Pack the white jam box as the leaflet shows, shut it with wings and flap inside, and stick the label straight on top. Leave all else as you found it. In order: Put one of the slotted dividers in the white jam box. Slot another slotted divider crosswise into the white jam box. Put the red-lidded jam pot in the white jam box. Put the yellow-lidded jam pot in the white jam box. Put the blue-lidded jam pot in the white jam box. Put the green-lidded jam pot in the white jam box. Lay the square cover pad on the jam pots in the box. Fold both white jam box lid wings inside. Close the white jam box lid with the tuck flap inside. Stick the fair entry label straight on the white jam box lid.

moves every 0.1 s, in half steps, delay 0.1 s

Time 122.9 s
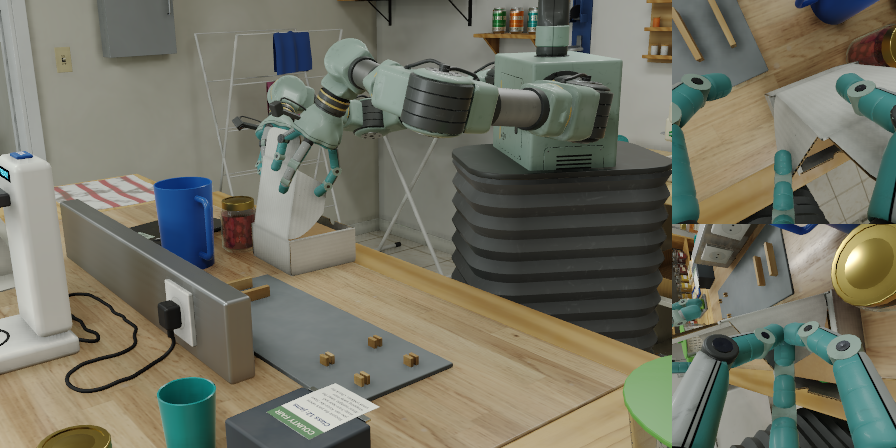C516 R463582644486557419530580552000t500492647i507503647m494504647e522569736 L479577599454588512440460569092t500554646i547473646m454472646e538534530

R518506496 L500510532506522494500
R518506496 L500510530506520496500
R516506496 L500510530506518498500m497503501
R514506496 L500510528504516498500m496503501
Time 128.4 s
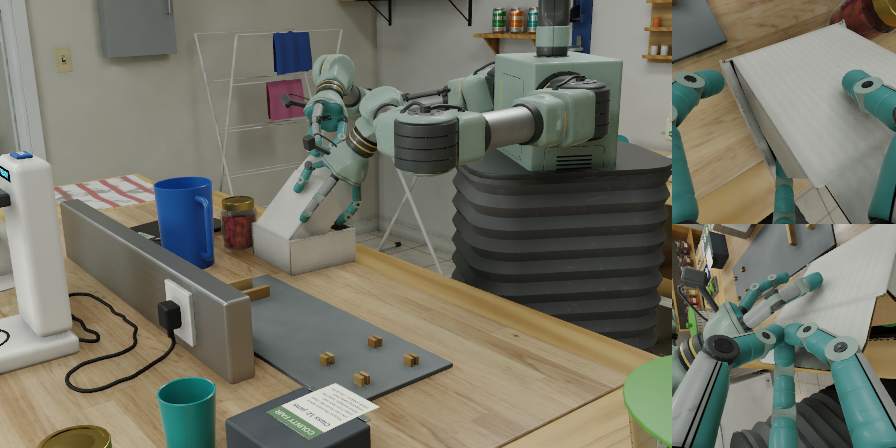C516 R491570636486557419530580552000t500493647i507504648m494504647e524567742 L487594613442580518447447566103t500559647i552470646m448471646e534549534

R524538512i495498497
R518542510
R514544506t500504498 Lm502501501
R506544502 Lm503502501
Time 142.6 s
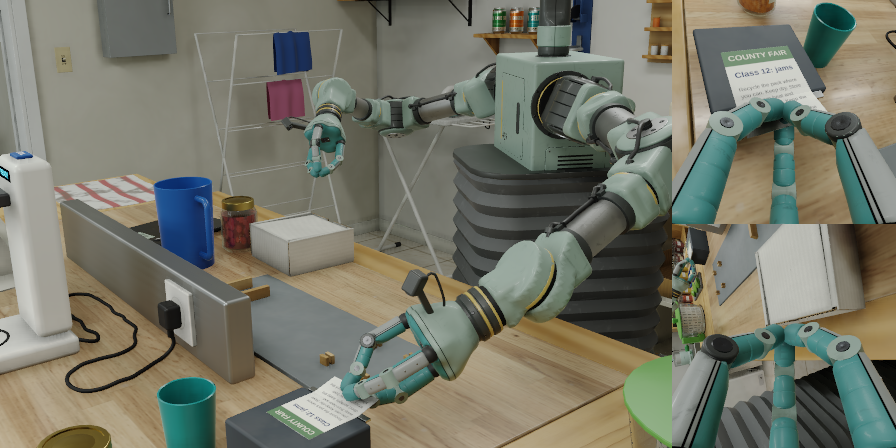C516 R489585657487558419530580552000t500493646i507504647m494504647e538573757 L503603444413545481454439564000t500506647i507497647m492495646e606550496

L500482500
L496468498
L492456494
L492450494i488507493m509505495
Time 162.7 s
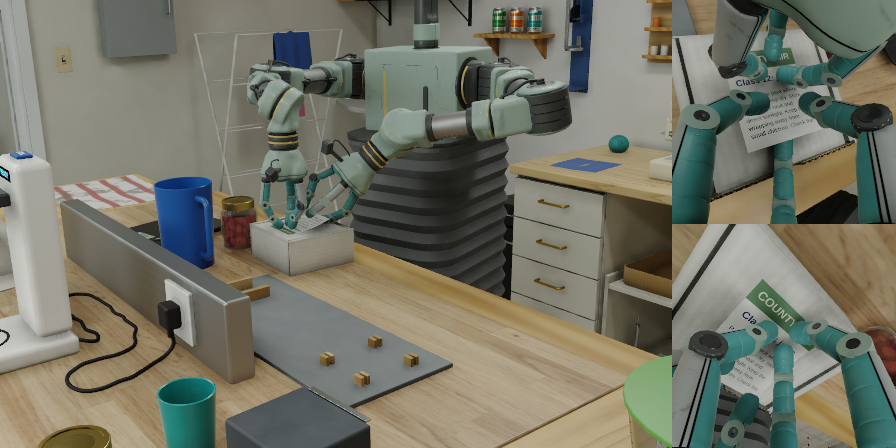C516 R472603623499600499425500567012t500486647i511507646m487507646e462541693 L486599628425566501447439559033t500522647i519489647m475485646e597548611

Rm496502502 L506498506m498501501
Ri505500502 L510498510m499502501
L514498510m500501501
Ri506500502m496503502 L516498512
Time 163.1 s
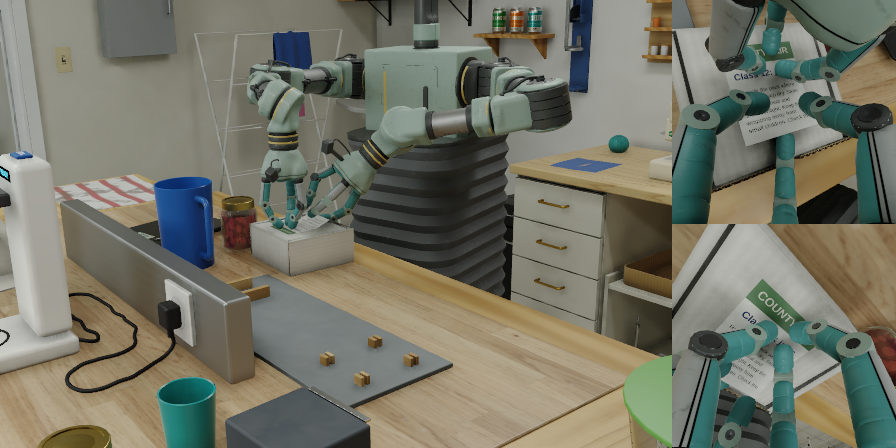C516 R472603623499600499425500567012t500486647i511507646m487507646e462541693 L487599629426567502446439559033t500522647i519489647m474487647e597546611

L516498512m503500500
L512498510m505501499e506496500
Rt500497501i506500502 Lm506502499
Ri507500502
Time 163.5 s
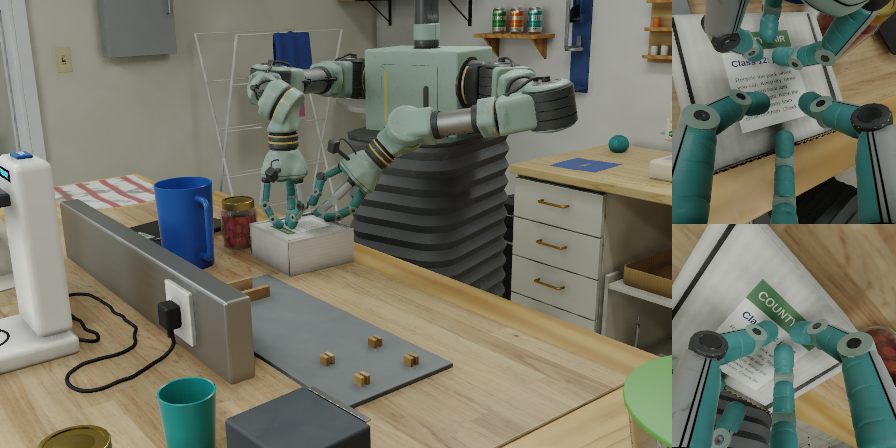C516 R472603623499600499426500567012t500486647i512507646m487507646e462541693 L490599630426567502446439559031t500522647i519489647m477487647e600547611

hold
Rm495503502
hold
Ri507500502
R502508506i507500503 L506494504
R502500506t500496502i508500503m495503503 L516486506
R504492508 L528478504
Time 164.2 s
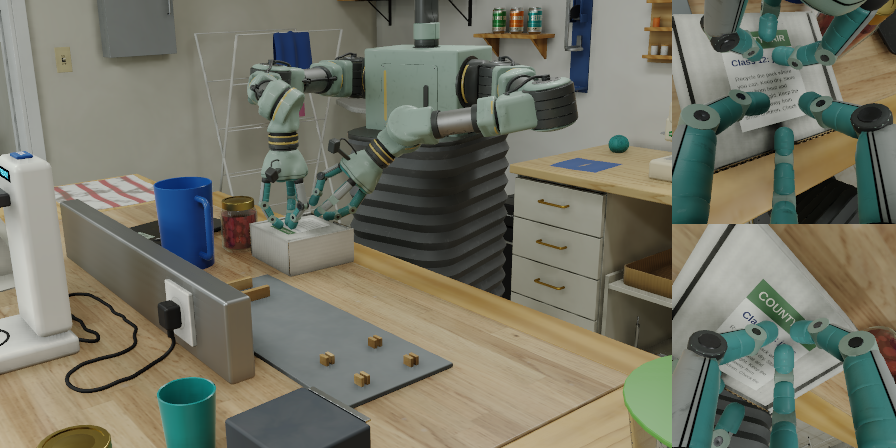C516 R472604623499600499426500567013t500486646i513507646m488507646e462541693 L490599631426567502446439559028t500522647i519489647m480489646e600546611

R508486510e500502502 L534472500
R518486516t500500499i504501502 L540470495
R528488524t500502499i498501500m501499499 L544468489
R536492528t500503499i495500498m503498498 L548466483
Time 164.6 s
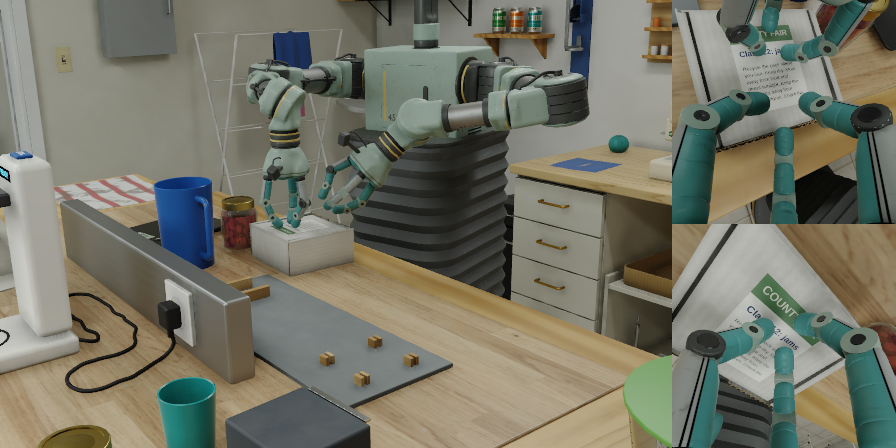C516 R474602624500600500425500567023t500482648i519507649m483510649e461541694 L496595630426567502446439559028t500522647i519489647m480489646e607544612

R538498529i494500498m503498498 L546466479e554476511
R530506524 L544470481e544476513
R518516516 L538472483
R508520508m501499500 L532476486
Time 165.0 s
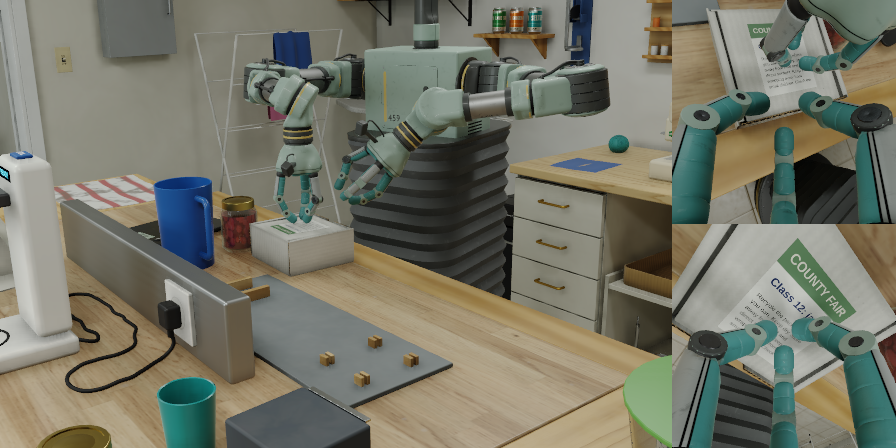C516 R480602628499600500425500567015t500485647i514508647m486508647e458541696 L505590626426567502446439559028t500522647i519489647m481489646e617539614

R502520504 L524478490
R500518504 L518484494
L512490496
R500512504 L510490494
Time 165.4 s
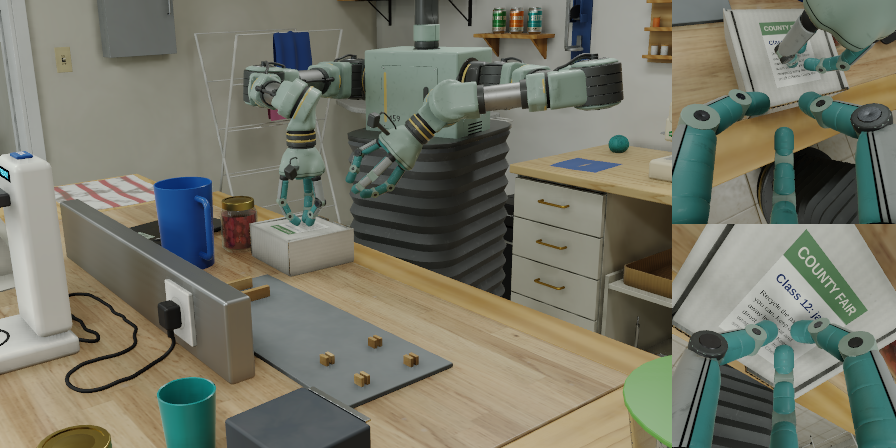C516 R481604629499600499426500567014t500485647i513508646m487508647e458542696 L510586623426567502446439559028t500522647i519489647m481489646e623538616

R500502504t500499500 L516486490
R504494506 L524480488
R512488512m501500500 L532476486
R520488518 L532474488
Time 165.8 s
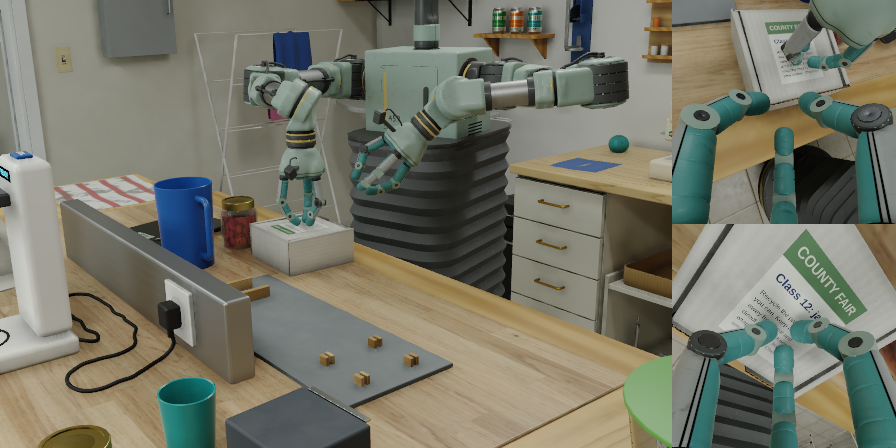C516 R481604629500600500425500567014t500485647i513507646m487507647e458542696 L513584621426567502446439559028t500522647i519489647m481489646e626537617

R524494520 L528476492
R520506518t500501500 L520482496
R510518510
R502520506
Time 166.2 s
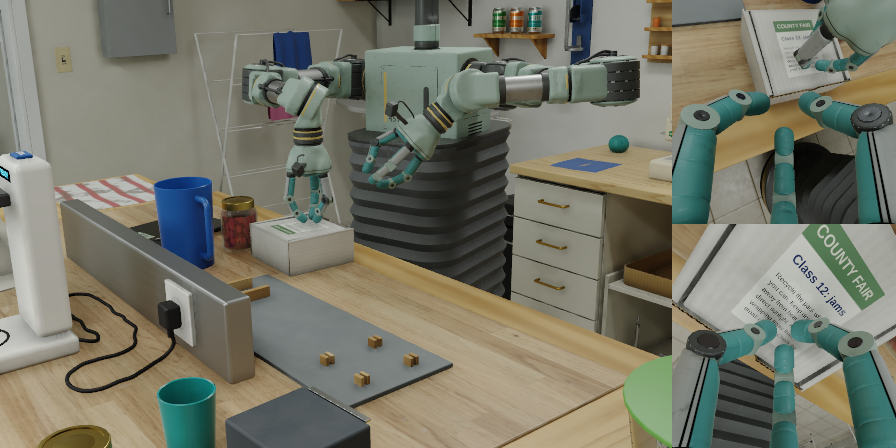C516 R485603631500600500425500567014t500485647i513508647m487508647e457542696 L518580619426567502446439559028t500522647i519489647m481489646e632537619

R500518504
Rm499500500
hold
Rt500499500
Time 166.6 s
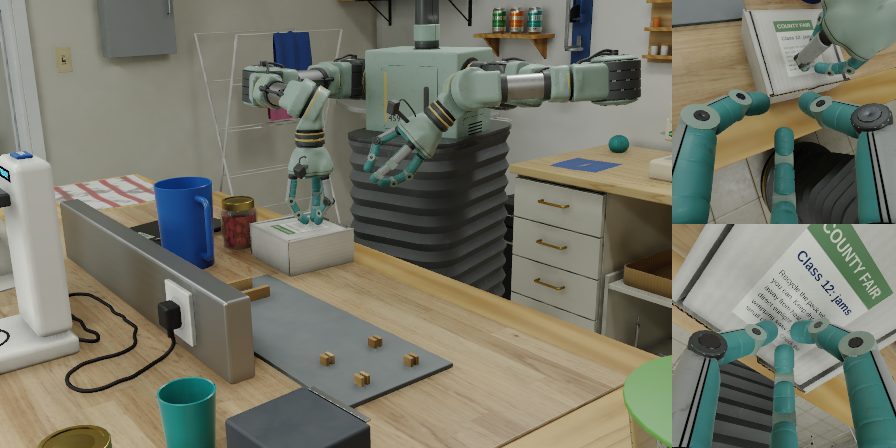C516 R485604631499600499425500567013t500485646i513508646m487508646e457542696 L519580619426567502446439559028t500522647i519489647m481489646e632537619

Ri501500501
hold
Rm500499500
Rt500504499i495497498m505497498
R500514504t500508497i490494495m510494495
R500498506t500510495i488493493m512493493
R494478512t500497502i504502502m496502502
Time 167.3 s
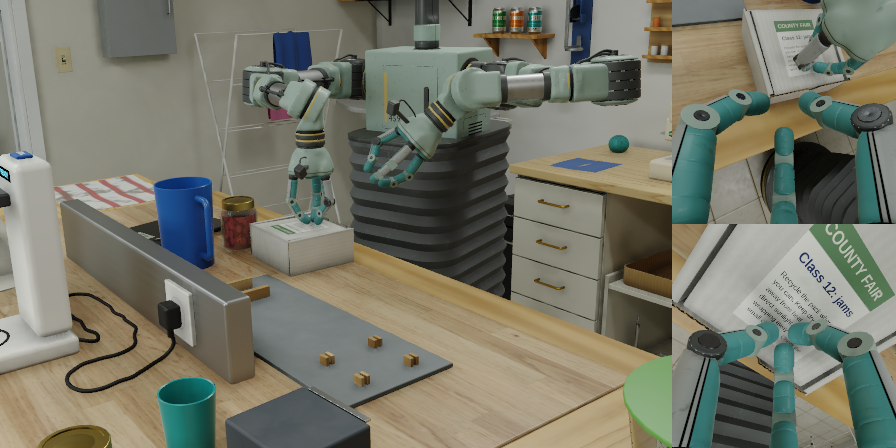C516 R486604631500600499425501566006t500488645i509505644m491505644e457543696 L519580619426567502446439559028t500522647i519489647m481489646e632537619

R490454524t500492504i507504504
R490448530t500494503
hold
hold
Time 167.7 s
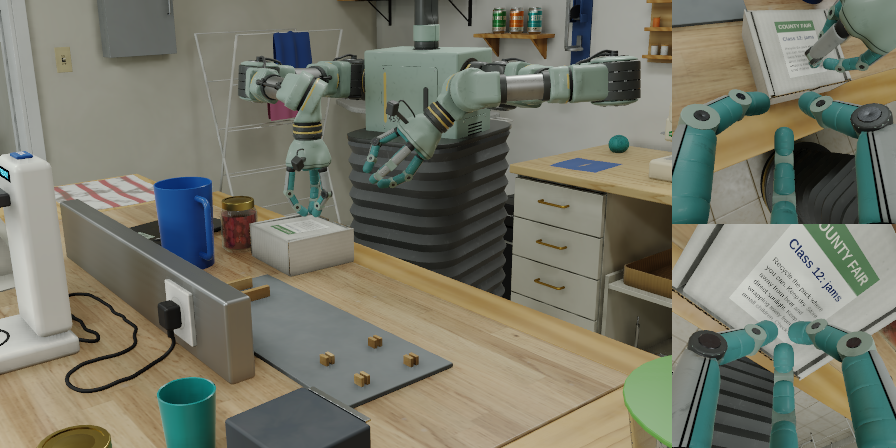C516 R484599634500600500425500567012t500485647i512507646m488506646e455539699 L518580619426567502446439559028t500522647i519489647m481489646e632537619

hold
hold
hold
hold
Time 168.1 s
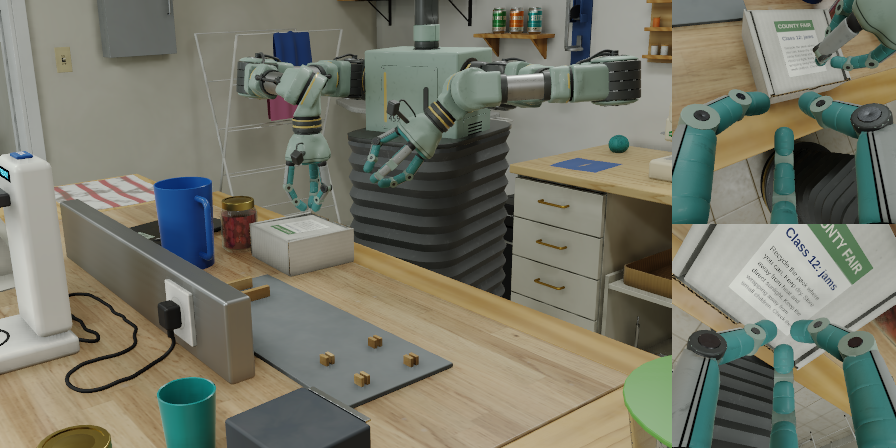C516 R484598635500600500425500567014t500485647i513507646m488507646e454538699 L519580619426567502446439559028t500522647i519489647m481489646e632537619

R488468536t500494500i505503500m494504500
R477438564t500491500i508505500m492505500
R467416586i507504500
R469420586
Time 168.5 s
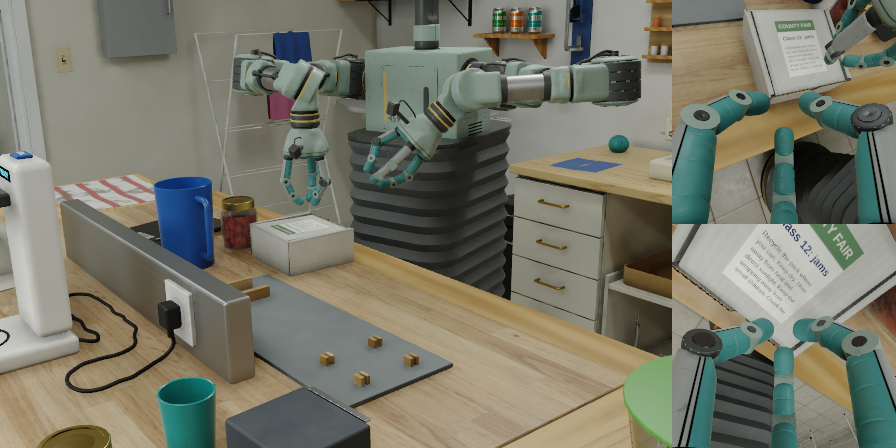C516 R482593639500600500425500567023t500480647i517509646m484509646e450535703 L518580618426567502446439559028t500522647i519489647m481489646e632537619

R479446560t500499500
R492474528
R500494506
hold
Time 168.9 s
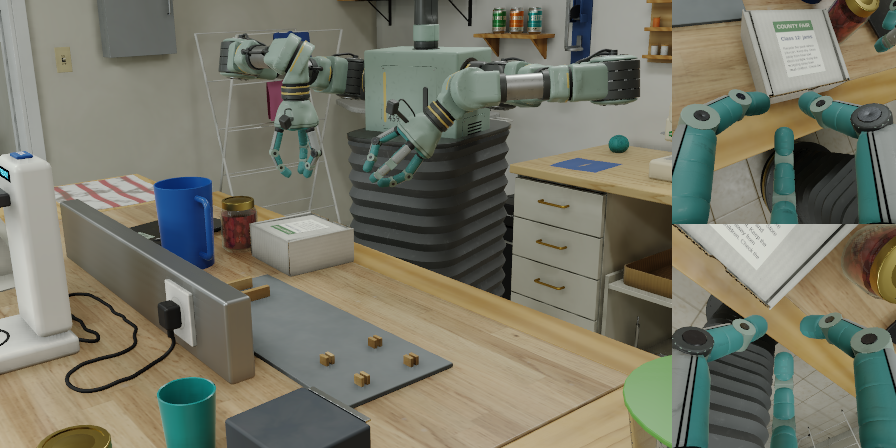C516 R478583651500600499425500567032t500476647i521512646m480512646e443528712 L518580619426567502446440559028t500522647i519489647m481489646e632537619

hold
hold
hold
R498496506
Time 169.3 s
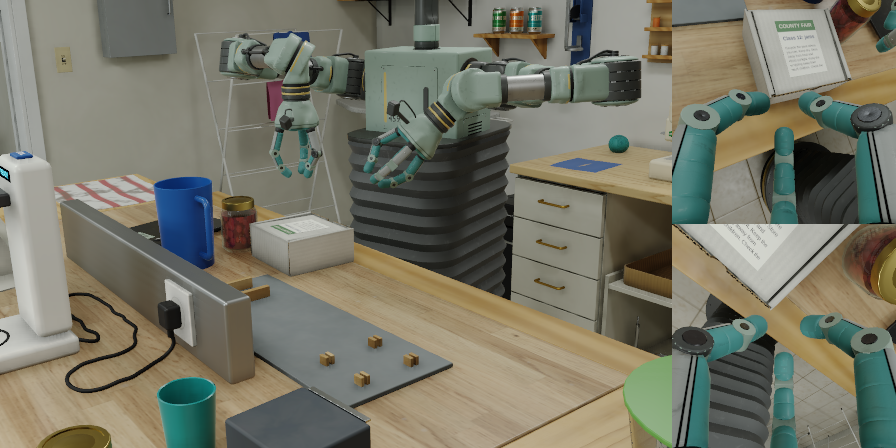C516 R478583650500600500425500567032t500476647i521512647m480512646e443527712 L518580618426567502446439559028t500522647i519489647m481489646e632537619

R498496506
hold
hold
hold
